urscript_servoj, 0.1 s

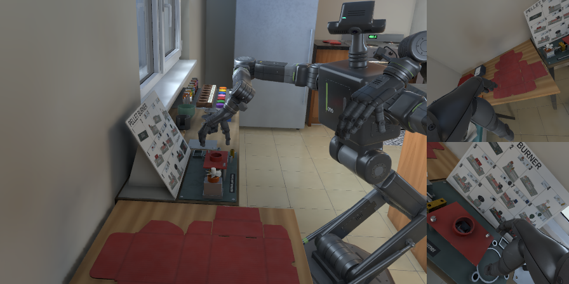R joints 100 45 -98 117 51 -80 87, 512 -164 95, -1 -1 -100, 98 -17 -1, 80, tips 15 -1 125, 24 95 126, 7 94 126, -10 41 61, -22 40 55. L joints -42 84 99 121 96 -101 25, 328 428 333, 0 0 -100, -100 0 0, 96, tips 15 12 123, 21 -106 124, 4 -106 125, -13 -107 122, -28 -104 102. Torso joints 200. Base. Camera 922 1155 630, -27 -89 -36, -96 28 2
servoj([1.7392, 0.7770, -1.7159, 2.0349, 0.8931, -1.4037, 1.5229]) # right
rq_move(42) # right
set_thumb([0.015, -0.001, 0.125]) # right
set_index([0.024, 0.095, 0.126]) # right
set_middle([0.007, 0.094, 0.126]) # right
set_ring([-0.010, 0.041, 0.061]) # right
set_little([-0.022, 0.040, 0.055]) # right
servoj([-0.7277, 1.4671, 1.7231, 2.1074, 1.6762, -1.7563, 0.4428]) # left
rq_move(0) # left
set_thumb([0.015, 0.012, 0.123]) # left
set_index([0.021, -0.106, 0.124]) # left
set_middle([0.004, -0.106, 0.125]) # left
set_ring([-0.013, -0.107, 0.122]) # left
set_little([-0.028, -0.104, 0.102]) # left
set_torso([0.200])
set_base([0.000, 0.000, 0.0000])

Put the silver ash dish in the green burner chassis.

servoj([1.7407, 0.9787, -1.7350, 2.1225, 0.8722, -1.3848, 1.5053]) # right
rq_move(15) # right
set_thumb([0.015, -0.006, 0.125]) # right
set_index([0.024, 0.099, 0.126]) # right
set_middle([0.007, 0.099, 0.125]) # right
set_ring([-0.010, 0.039, 0.064]) # right
set_little([-0.022, 0.039, 0.058]) # right
servoj([-0.7276, 1.4654, 1.7232, 2.1054, 1.6758, -1.7560, 0.4391]) # left
